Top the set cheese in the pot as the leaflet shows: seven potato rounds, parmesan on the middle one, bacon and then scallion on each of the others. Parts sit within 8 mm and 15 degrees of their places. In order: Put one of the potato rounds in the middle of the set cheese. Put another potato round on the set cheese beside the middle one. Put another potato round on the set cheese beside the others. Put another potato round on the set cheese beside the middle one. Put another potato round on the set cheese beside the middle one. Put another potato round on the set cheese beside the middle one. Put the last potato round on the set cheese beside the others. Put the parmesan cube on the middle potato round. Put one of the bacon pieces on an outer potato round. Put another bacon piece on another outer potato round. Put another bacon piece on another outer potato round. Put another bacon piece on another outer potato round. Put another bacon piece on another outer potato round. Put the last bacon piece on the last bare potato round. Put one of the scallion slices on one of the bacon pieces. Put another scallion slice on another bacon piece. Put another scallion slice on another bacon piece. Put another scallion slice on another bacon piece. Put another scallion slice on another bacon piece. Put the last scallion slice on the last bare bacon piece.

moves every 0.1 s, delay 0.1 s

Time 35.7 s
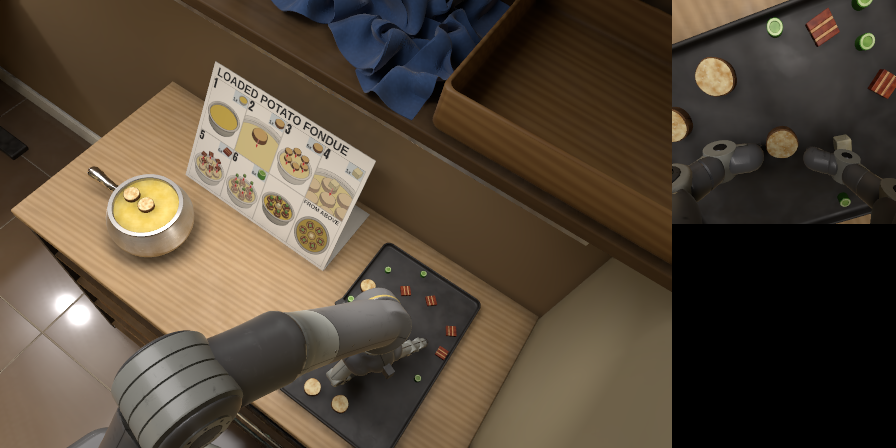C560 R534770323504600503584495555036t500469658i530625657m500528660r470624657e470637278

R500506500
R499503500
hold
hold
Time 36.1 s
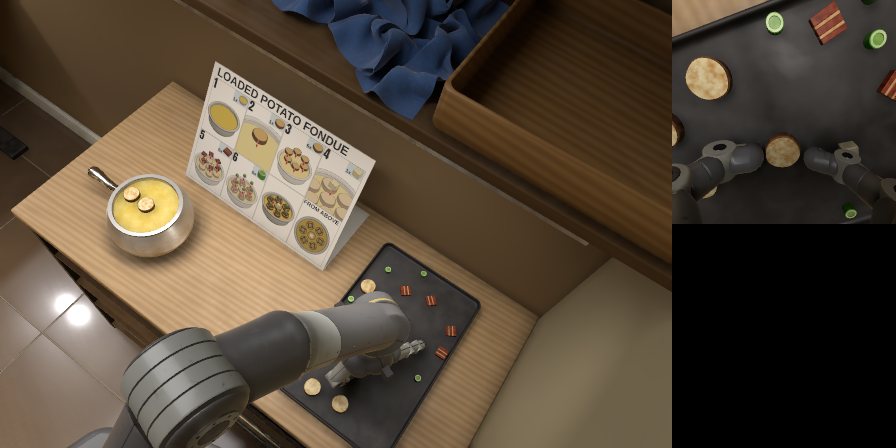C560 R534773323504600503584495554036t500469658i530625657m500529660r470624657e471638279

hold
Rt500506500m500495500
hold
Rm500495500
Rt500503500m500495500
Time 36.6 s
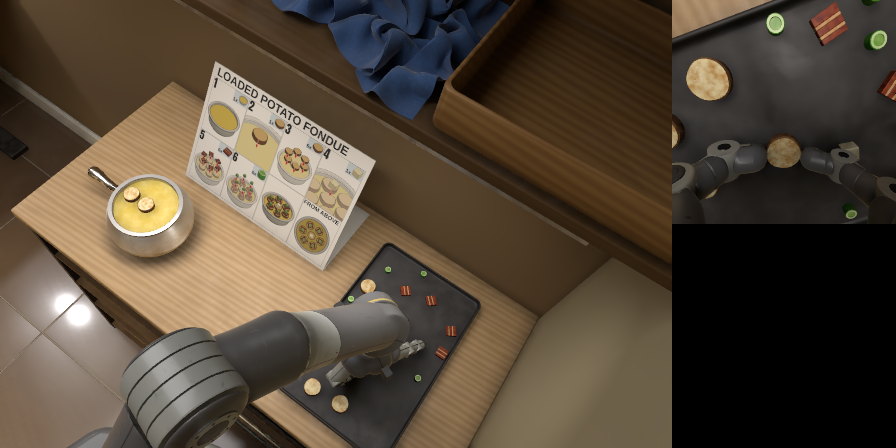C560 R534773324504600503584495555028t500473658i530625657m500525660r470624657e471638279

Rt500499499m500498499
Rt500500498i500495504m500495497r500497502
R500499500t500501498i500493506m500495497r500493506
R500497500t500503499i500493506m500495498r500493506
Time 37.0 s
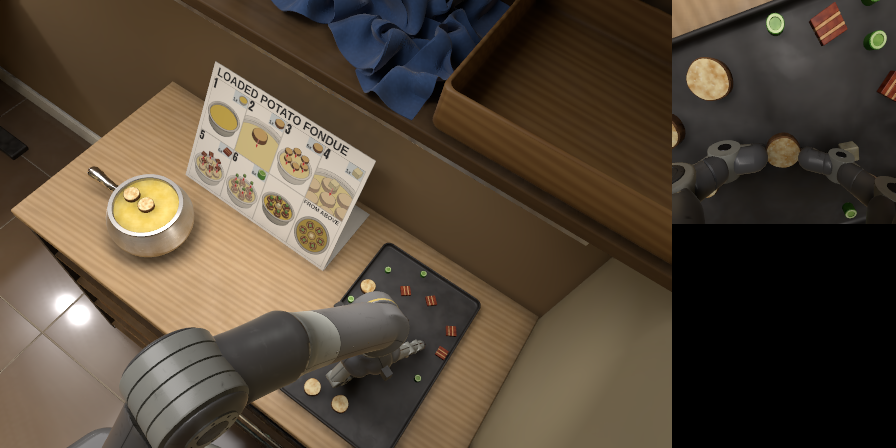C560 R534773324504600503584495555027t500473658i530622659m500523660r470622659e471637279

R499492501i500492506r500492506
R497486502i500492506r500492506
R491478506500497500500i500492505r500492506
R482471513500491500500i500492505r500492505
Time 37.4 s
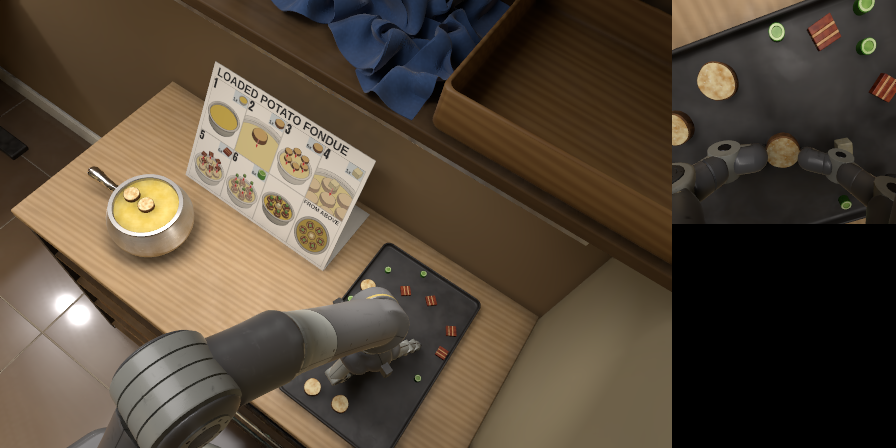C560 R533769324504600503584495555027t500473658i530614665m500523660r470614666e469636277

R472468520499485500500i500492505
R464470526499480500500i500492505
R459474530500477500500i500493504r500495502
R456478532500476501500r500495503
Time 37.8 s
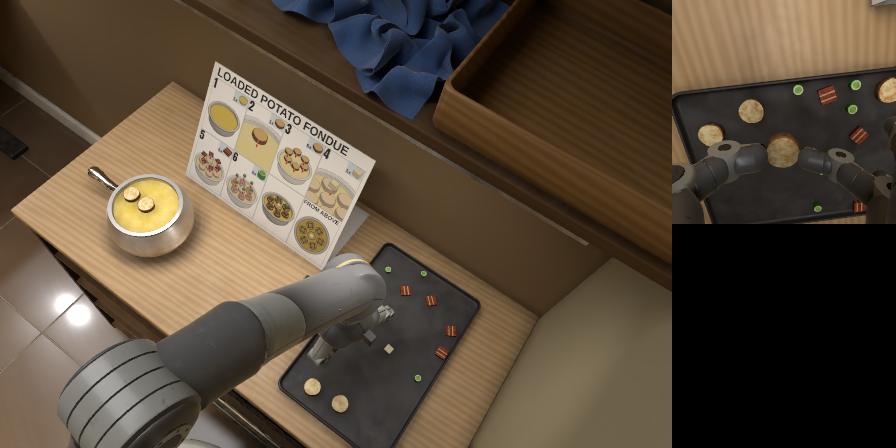C560 R519755334504600504567494574027t500473658i530603672m500523660r470606671e460631273

R454481533500476501500
R454484533500477501500
R454485534500477500500
R454487534500477500500
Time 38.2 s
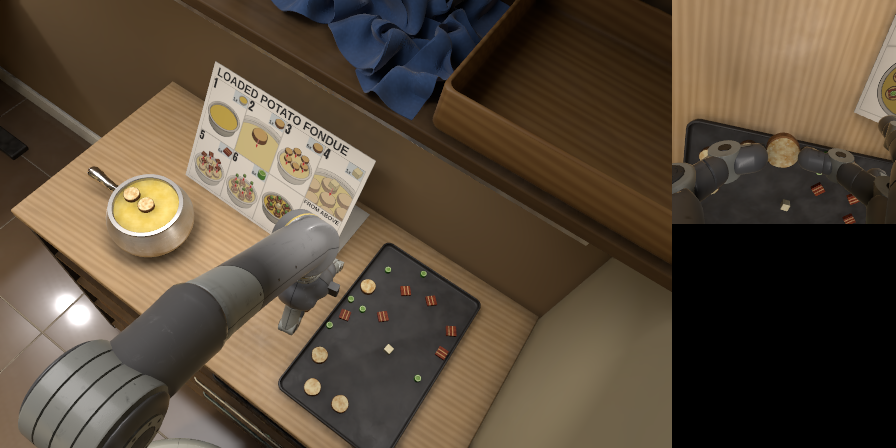C560 R502747347502600505539494592027t500473658i530600674m500523660r470601673e454629272

R453490534499477501500
R453491534500477501500
R453492534500476500500
R452493534500476500500
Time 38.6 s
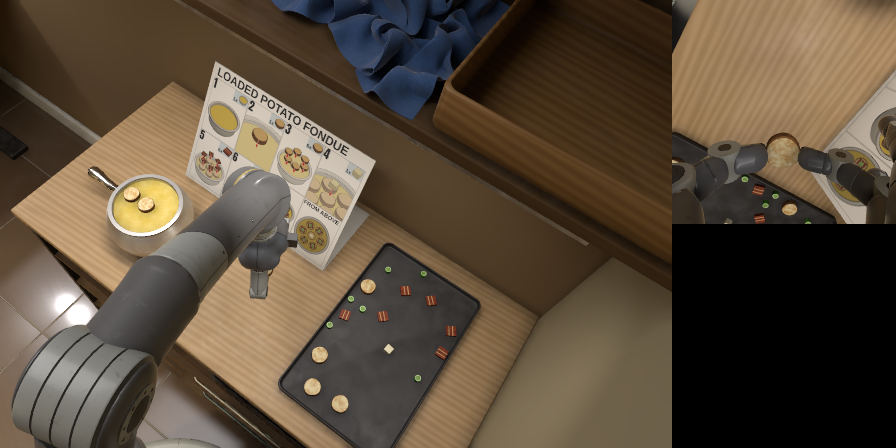C560 R478742365500600505500495600027t500473658i530600674m500523660r470601674e450629276

R453495535500477501500
R453495535501477501500
R452496534501477500500
R452498534500477500500
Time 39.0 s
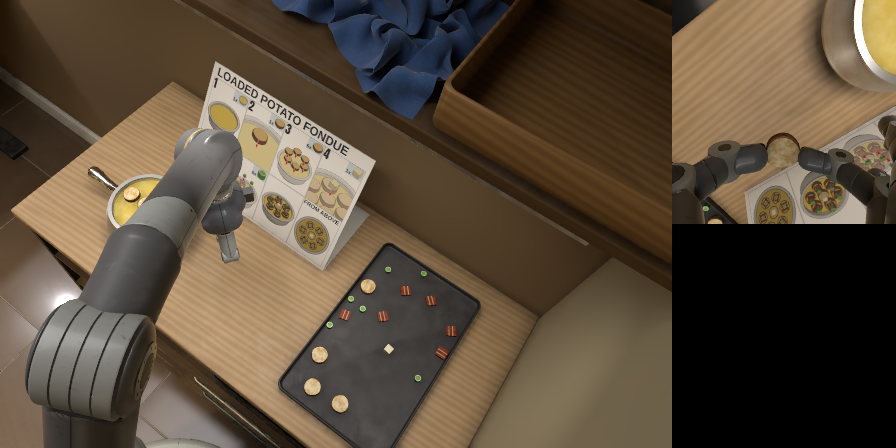C560 R457739380498600505464495593027t500473658i530600674m500523660r470601674e449633285

R453500535500477501500
R453501535501477501500
R452501534501476500500
R452504534501476500500
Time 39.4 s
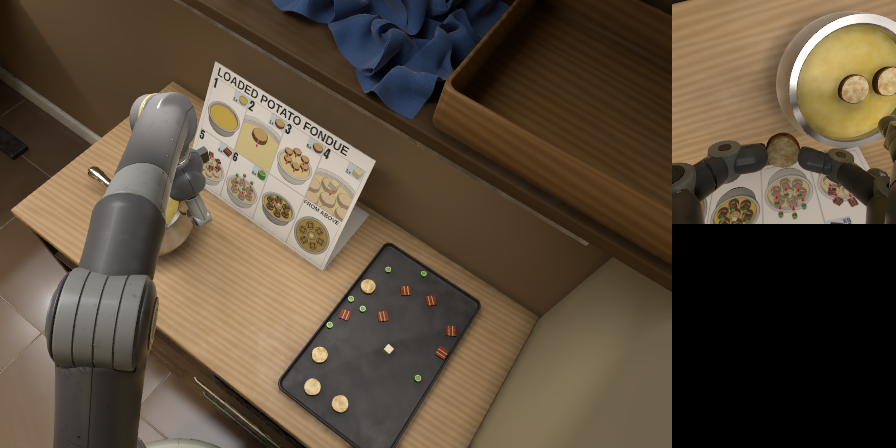C560 R439739394497600503436495577027t500473658i530600674m500523660r470601674e446641298

R456507532501477501500
R463509527501477501500
R472510520501480500500
R483511512501484500500
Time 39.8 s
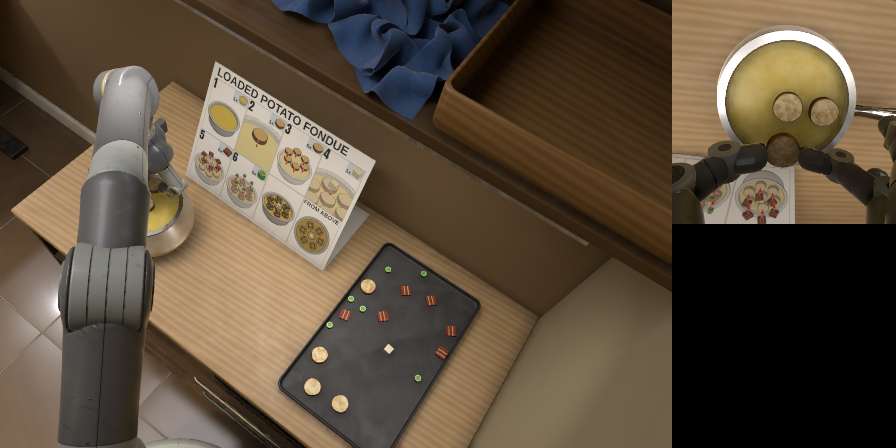C560 R418742410495600502411495545027t500473658i530600674m500523660r470601674e441653312

R492508506501490500500
R498503502
hold
hold
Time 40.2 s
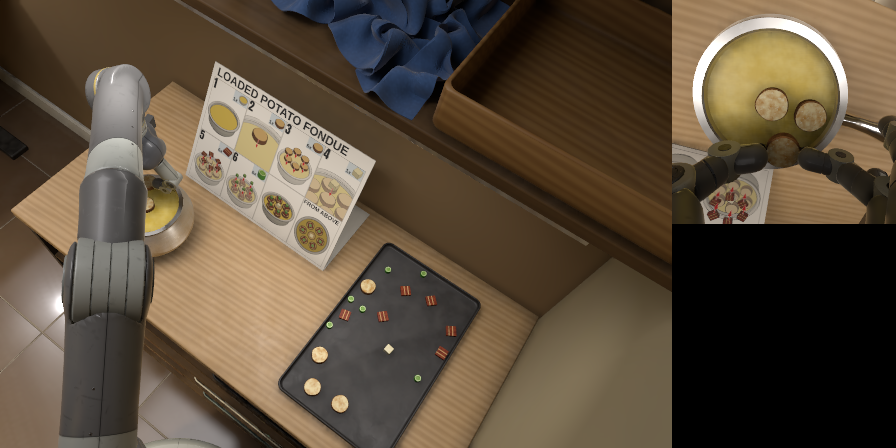C560 R415745412496600502406495534027t500473658i530600674m500523660r470601674e439657316

hold
R500505500
R500510500
R500512500
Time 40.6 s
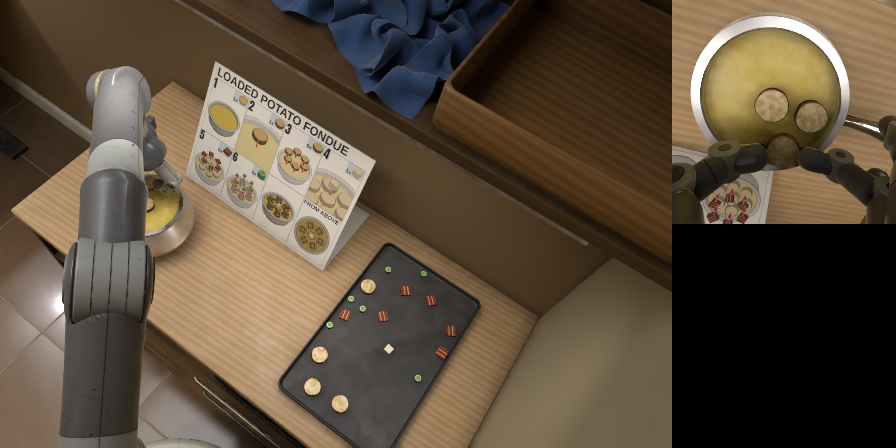C560 R415747412495600502406495534027t500473658i530600674m500523660r470601674e439657316

R500510500
R500507500
R500504499
R500502499
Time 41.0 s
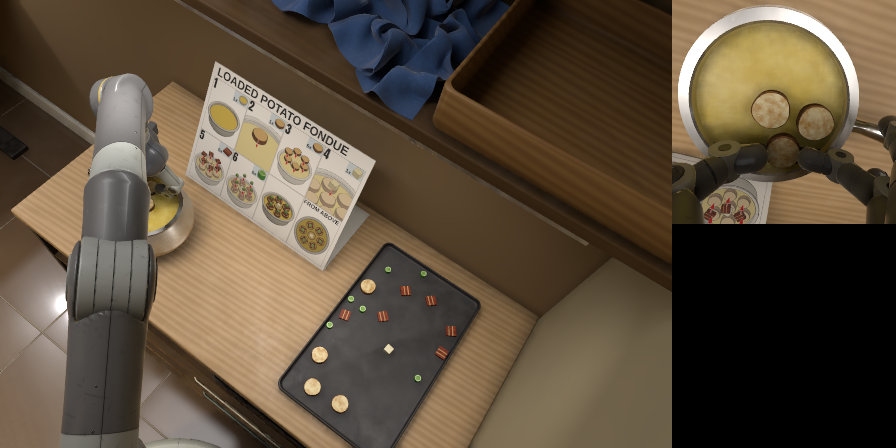C560 R415751412495600502406495534027t500473658i530600674m500523660r470601674e439659317

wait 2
Rt500502499m500498499
Rt500500501m500499500
Rt500498500m500502500
Rt500497500m500503500
hold
Ri500502499r500502499
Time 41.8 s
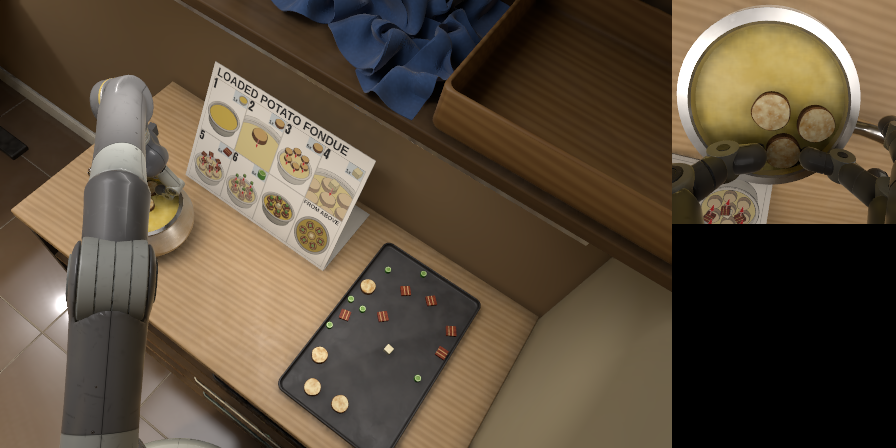C560 R415751412495600502406495534029t500472658i530600674m500524660r470601674e439659317

R501494499t500500501i500513493r500512492
R502486498t500501500i500516490r500516490
R508479492500501500500i500515490r500516489
R518475482500503500500i500506495r500512491
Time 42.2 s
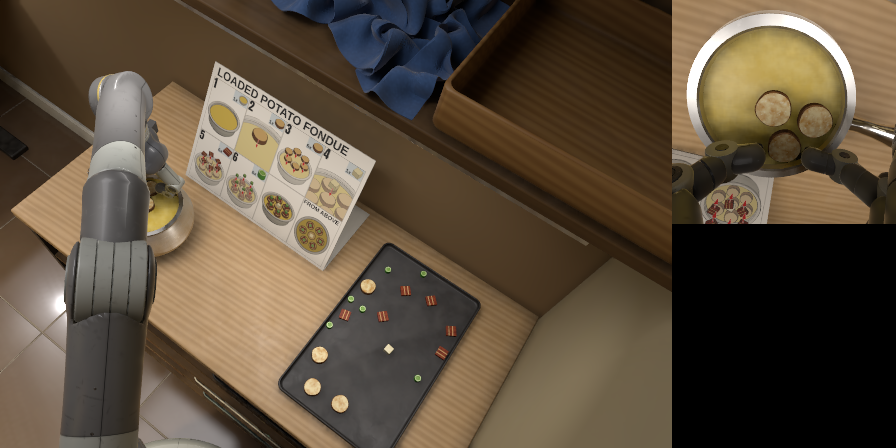C560 R415749412495600502406495534032t500471658i530612667m500526660r470611668e440657316

R528477471500505500500i500507495r500508493
R536483462499506500500i500506495
R540491458499507501500i500506494
R541497457499507500500i500504496
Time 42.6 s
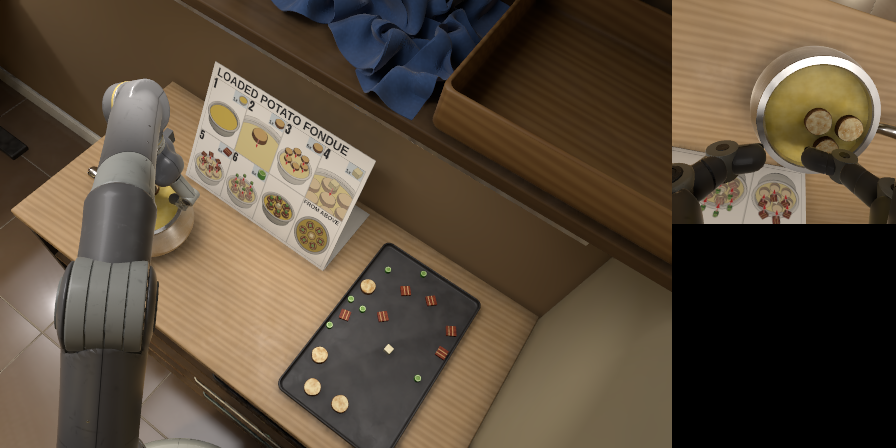C560 R428739398495600503409495542031t500471658i530621660m500526660r470624658e445645304

R542501456499508500500i500504496
R541504457499508500500i500503497
R541506457499507500500
R540507457499507500500
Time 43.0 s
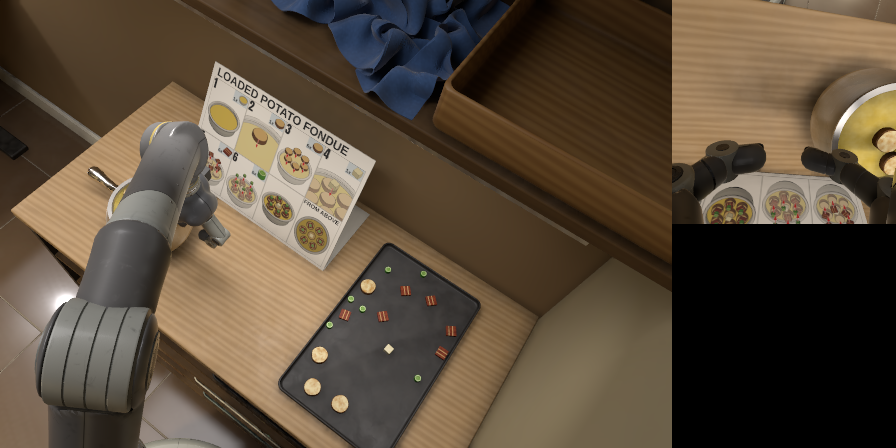C560 R446740378495600503415494552031t500471658i530620661m500526660r470624657e450634286

R541508457499508500500i500503497
R541509458499508500500i500503497
R540511458499507500500i500503497
R540512458499507500500i500503497
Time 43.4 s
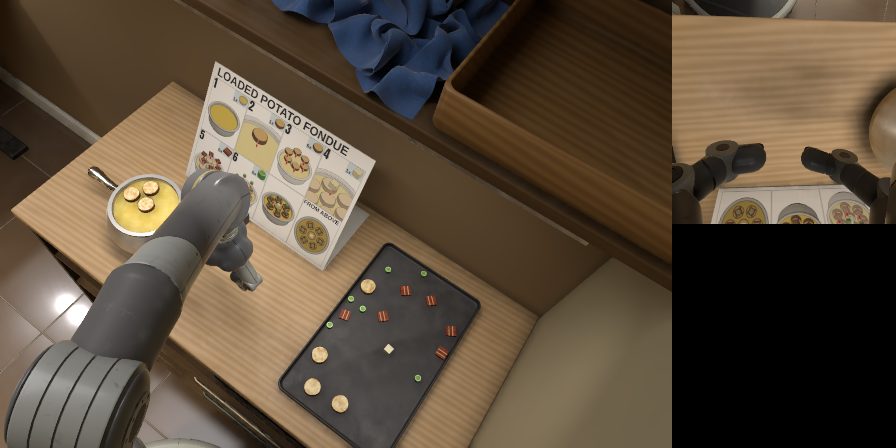C560 R464744359495600504421494561031t500471658i530618663m500526660r470624657e450628272

R541512458499508500500i500503497
R540513458499508499500
R539514458499507499500i500505496
R539515459500507500500i500506495
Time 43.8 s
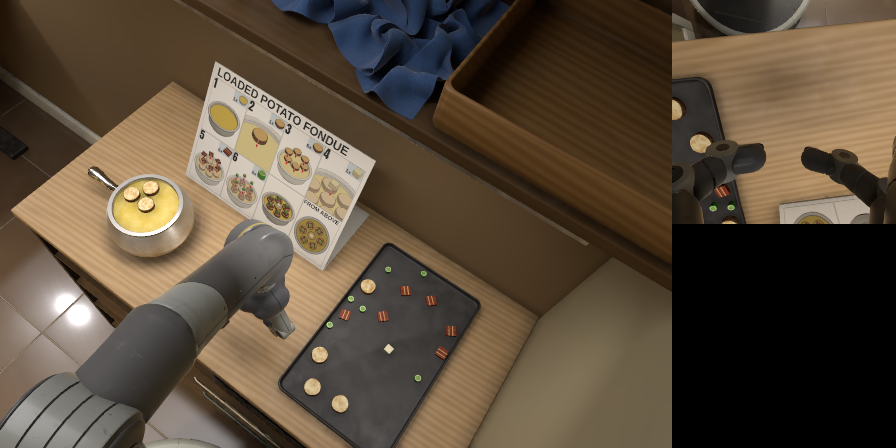C560 R482750340496600504429495570031t500471658i530615665m500526660r470624657e450625264

R540517459500508500500
R539518459499508500500i500505496
R535519463499507499500i500505496
R530519469500507499500i500505496
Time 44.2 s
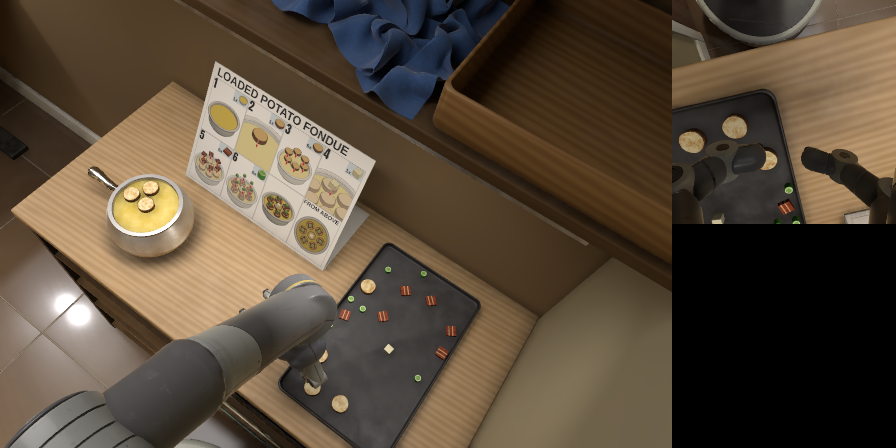C560 R499757321496600504438494578031t500471658i530620661m500526660r470624657e453625259

R522518476500507500500i500503497
R513515486499505499500
R506510494499503499500
R502504498
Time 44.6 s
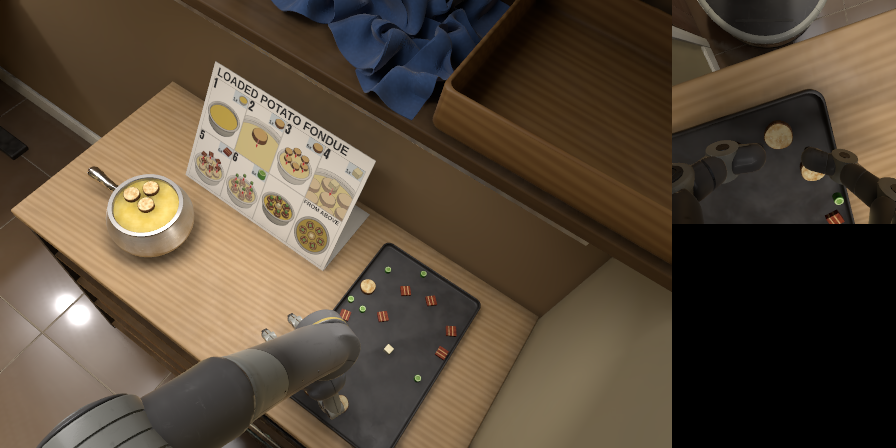C560 R507764313496600505444494583031t500471658i530624658m500526660r470624657e459627259

hold
hold
hold
R499507500t500497500m500503500
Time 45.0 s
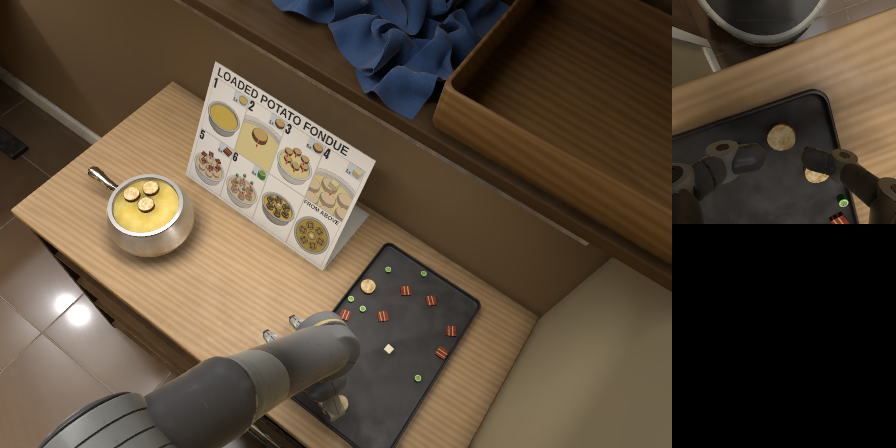C560 R508765312497600504445495584031t500471658i530624657m500526660r470624657e460627260

R499513500
R500515500
R500513500
R500509500
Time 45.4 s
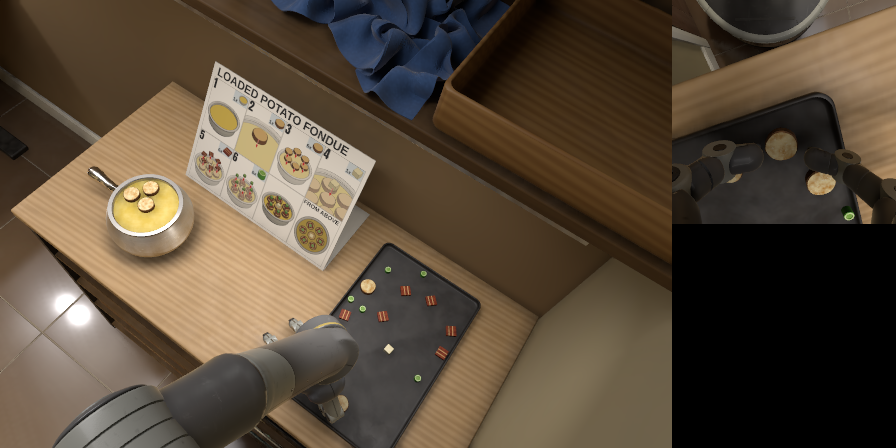C560 R508770312497600504445495584037t500469658i530624657m500529660r470624657e462628262

R500506500
hold
hold
hold
Rt500507500m500495500
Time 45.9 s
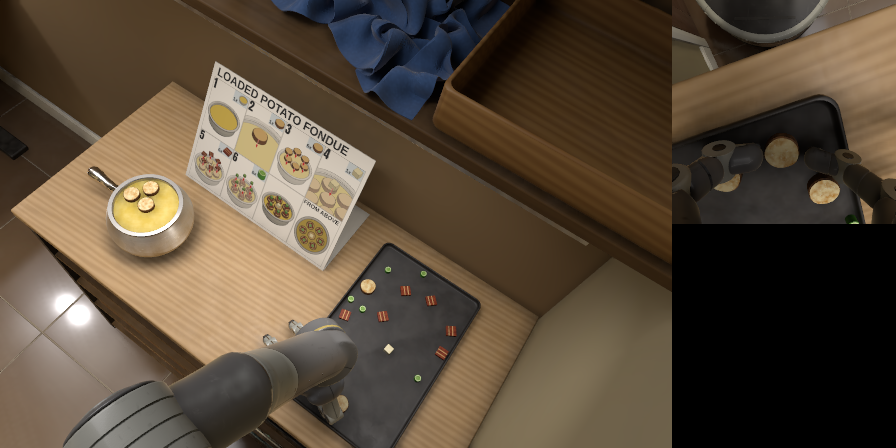C560 R507773312497600504445495584037t500469658i530624657m500529660r470624657e464629263

hold
Rm500495500
Rm500495500
Rt500502500m500495500
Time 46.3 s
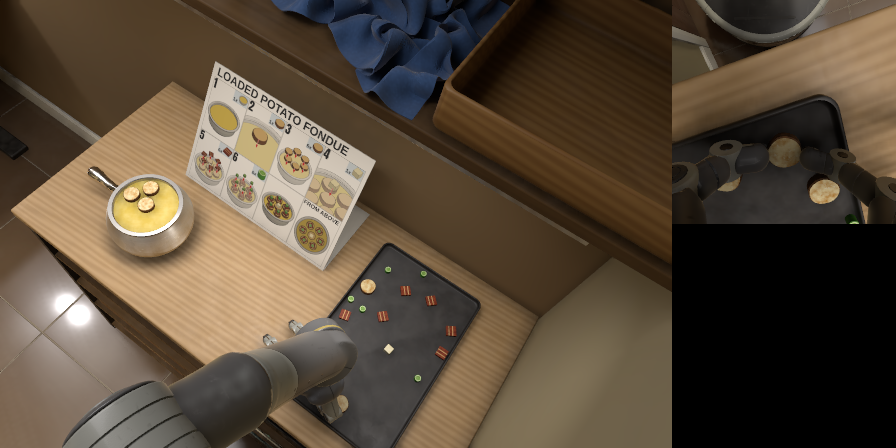C560 R508773312497600504445495584027t500474658i530624657m500524660r470624657e464629263

Rt500498499i500499501m500498499r500499501
Rt500500498i500493506m500495497r500493506
Rm500496497
R500499500t500504499i500492506m500495498r500492506
R500497500t500504499i500492506r500492506
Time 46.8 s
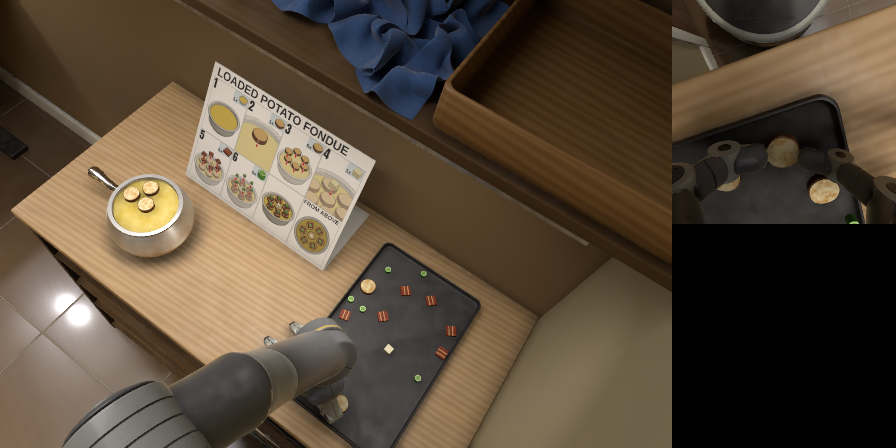C560 R508773312497600504445495584026t500473657i530620661m500522659r470619661e464629263

R499492501i500492506r500492506
R497485502i500492505r500492505
R492476508500501500500i500492505r500492505
R485468517500502500500i500493504r500494504
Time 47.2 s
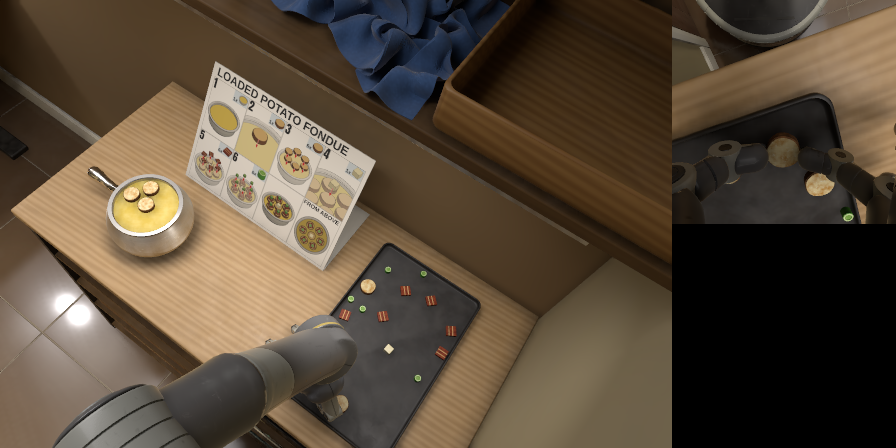C560 R507769313497600504445495584026t500474658i530610668m500523660r470610668e462628261

R477466526500503500500i500493504r500493504
R469468533500504500500
R465472538500505501500i500496502r500498501
R462476541500505501500r500498501
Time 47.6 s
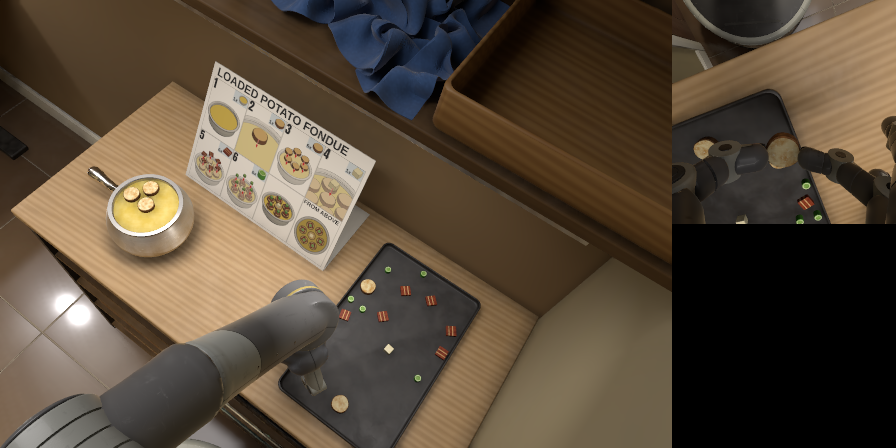C560 R497755324498600505449495586026t500474658i530602673m500523660r470602673e451624259

R462480543500505500500
R460483544500505500500
R460486544500505501500
R460488544500505501500
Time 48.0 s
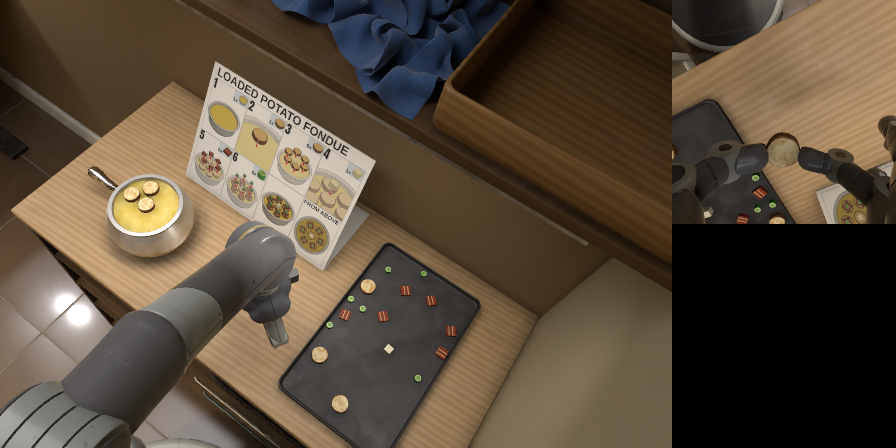C560 R480745343499600505457495590026t500474658i530600674m500523660r470600674e448624262

R459490544500505501500
R459492544501505500500
R459493545501505500500e495510528
R459494545501505500500
